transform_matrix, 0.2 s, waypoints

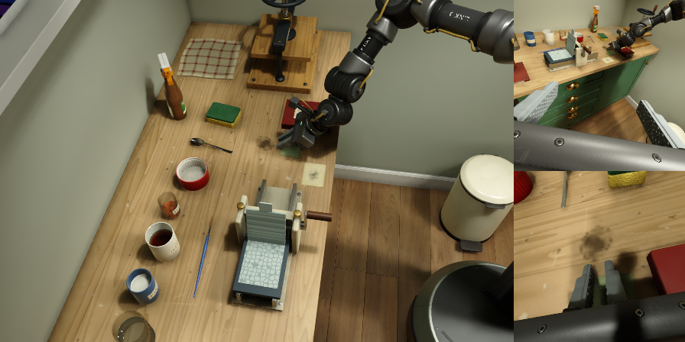R 434 -700 16, 49 -49 -72, -71 -71 0, 16. L 446 73 331, 8 -92 -39, -100 -7 -4, 110. Camera 924 23 1068, -28 -52 -81, -83 55 -7
right matrix: 0.505 -0.708 0.493 0.434 -0.507 -0.706 -0.494 -0.700 0.698 0.000 -0.716 0.016; gripper: 0.016
left matrix: -0.005 -0.997 0.079 0.446 -0.391 -0.071 -0.918 0.073 0.920 -0.035 -0.390 0.331; gripper: 0.110

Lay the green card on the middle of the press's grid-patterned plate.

right matrix: 0.510 -0.708 0.489 0.422 -0.511 -0.706 -0.490 -0.688 0.692 0.000 -0.722 0.013
left matrix: -0.006 -0.997 0.079 0.445 -0.391 -0.071 -0.918 0.073 0.920 -0.036 -0.389 0.331
